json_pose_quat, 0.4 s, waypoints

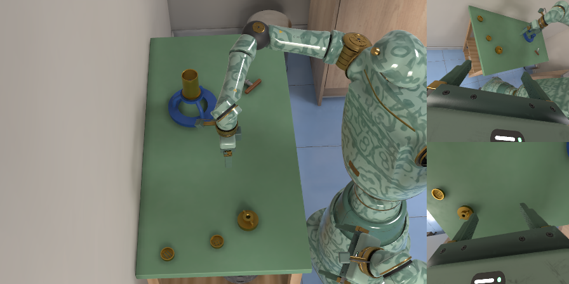R 522 -190 179, -1 -1 -100, -36 -93 1, 91. L 469 328 389, 25 -70 -67, -69 -61 37, 110. Base. Camera 941 795 1698, -21 -55 -81, -92 40 -4
{"right": {"position": [0.522, -0.190, 0.179], "rotation": [0.005, 0.983, -0.183, -0.002], "gripper": 0.091}, "left": {"position": [0.469, 0.328, 0.389], "rotation": [0.311, 0.860, -0.310, 0.259], "gripper": 0.110}, "base": [0.000, 0.000, 0.000]}

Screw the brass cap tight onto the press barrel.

{"right": {"position": [0.527, -0.088, 0.131], "rotation": [0.000, 0.994, 0.111, 0.000], "gripper": 0.095}, "left": {"rotation": [0.312, 0.860, -0.310, 0.259]}}
